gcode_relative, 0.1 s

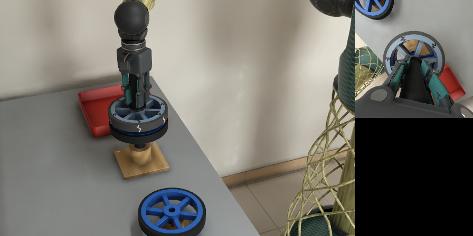R 620 -476 231, 0 1 -100, 24 -97 -1, 27. Camera 1294 385 868, -58 -60 -55, -72 70 0

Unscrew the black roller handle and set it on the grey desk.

G91 G1 X0.0 Y0.0 Z0.0 A0.0 B0.1 C11.5 S18.0
